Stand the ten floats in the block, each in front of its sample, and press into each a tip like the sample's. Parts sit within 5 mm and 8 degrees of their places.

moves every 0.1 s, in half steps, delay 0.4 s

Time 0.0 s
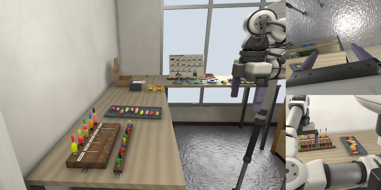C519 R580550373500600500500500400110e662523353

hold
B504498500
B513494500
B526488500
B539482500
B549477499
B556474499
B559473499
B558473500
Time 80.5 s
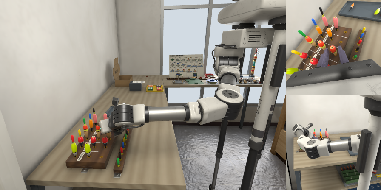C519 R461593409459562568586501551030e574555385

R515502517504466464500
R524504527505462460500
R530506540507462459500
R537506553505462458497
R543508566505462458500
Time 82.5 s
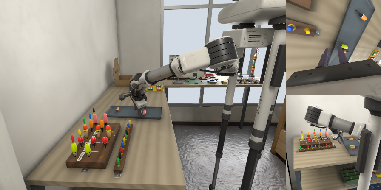C519 R490598469496588548448457574027e560511393

R498508536507462461500
R498512524507462461500
R500516514505464462500
R499518506504472468500
R500514502503482480500
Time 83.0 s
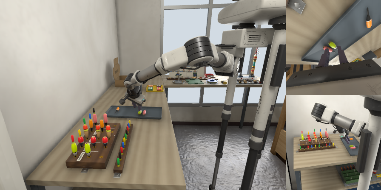C519 R490600484511584553415480548027e548512403

R500508500501492492500
hold
R500500500500500500500
R500500500
hold
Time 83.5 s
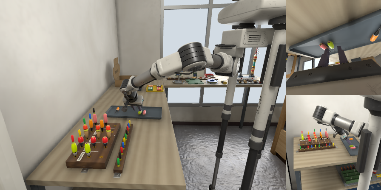C519 R490604486518579559404500529027e545516405

hold
R502502500500498500497
R506506501
R508510503500496500500
R509516508
R507524516
R506530521
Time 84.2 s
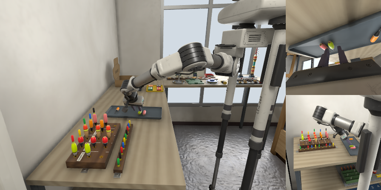C519 R490604486517579559404500528027e545516405

R505524519
R504516511
hold
hold
R500500500500500500490
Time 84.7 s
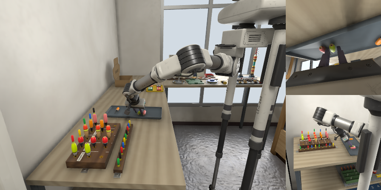C519 R492610490517579559404500526024e543519406

hold
hold
hold
hold
hold
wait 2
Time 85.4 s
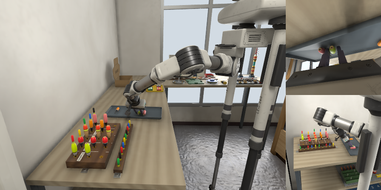C519 R492611490517579559404500526024e543519406

R500492500
R498480500
R497460491497500504500
R494444477493504507500
R486440453486508512500
R480446431479512517500e528454491
R474456414474514520500e534476478
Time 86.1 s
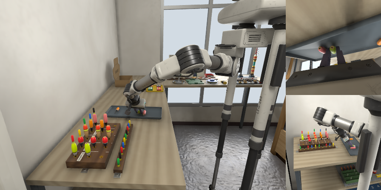C519 R492608490516579559404500526018e544516406

R472462406472516523500e537484474
R471466401469516525500e535496472
R471468401469516525500e535502472
R470472403470516523500e532496477
R470474403470516523500e530498479
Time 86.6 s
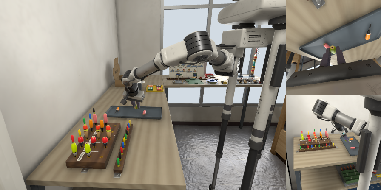C519 R488595474509589544407492535018e552506402

R470476403469516525500e532496479
R471478401471516525500e535506476
R471480401471516525500e534500480
R471484401470516523500e530508479
R470486403469516525500e532512477
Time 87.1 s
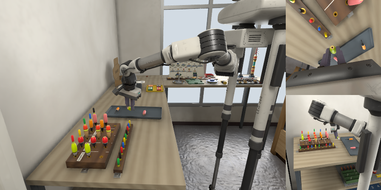C519 R480587452495598521415485550018e559506396

R470490403469516525500e532506481
R468492403471516525500
R469494401469516525500
R471496401469516525500
R470496403469516525500
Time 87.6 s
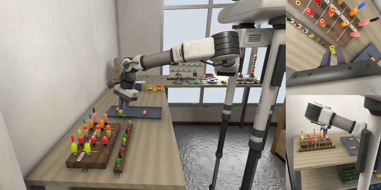C519 R472582424472596496428482567018e569508389

R470498403471516525500
R470502403471516525500
R473508412471516525500
R479514425472516523500
R486526451474514522500
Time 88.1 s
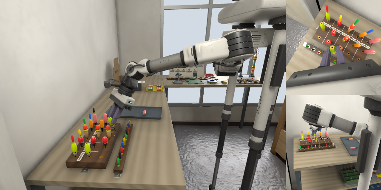C519 R464581400451584477442488581018e576508386

R493536472478510519500
R495534491486506512500
R498522498
hold
hold
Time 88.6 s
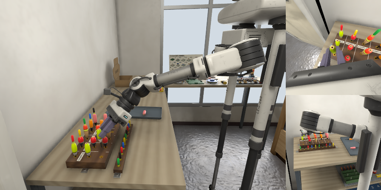C519 R458585381432565468456498590018e582518382

R500500500
hold
hold
R500506500505500497500
R502510500511500494500e493482505
R502514500512500492500
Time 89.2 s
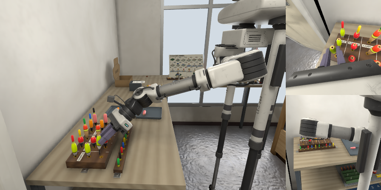C519 R458589381429561466457500590018e582522381

R502514500509500494500
R500518502
R500520500502500498500
R500522500
R500522500
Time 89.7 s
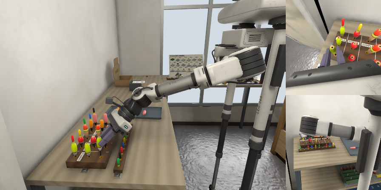C519 R458591381432567470457496590018e581519382

R500520500
R500514500
hold
R500502500
hold
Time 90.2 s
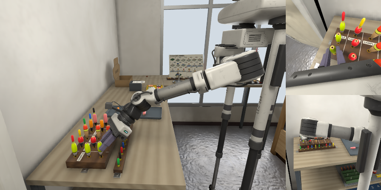C519 R458596381432568471457495590018e580522381

hold
R500500500500500500512
hold
hold
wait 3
R504498501
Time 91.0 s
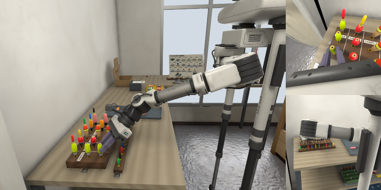C519 R458597381432568471457495590029e580524381

R510494504
R521486510
R537474519498502500500e531472495
R544466536493510493495e528448501
R540464560487520483500e508424514
